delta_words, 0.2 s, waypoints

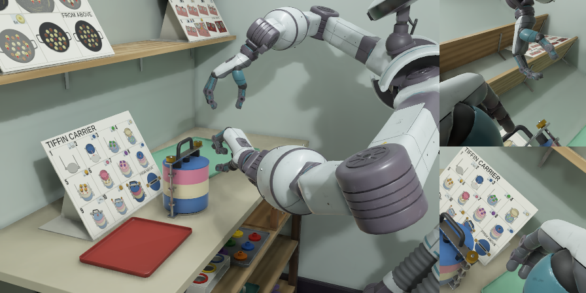R 25 331 1568, 1 100 -1, -100 1 7, 60, tips 21 18 153, 34 98 154, 9 98 154. L 1 435 1329, -51 56 65, 20 82 -54, 27, tips 21 -25 154, 22 -90 155, 9 -54 93. Base. Camera 635, 0 29 96, 100 -1 0

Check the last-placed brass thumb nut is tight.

done
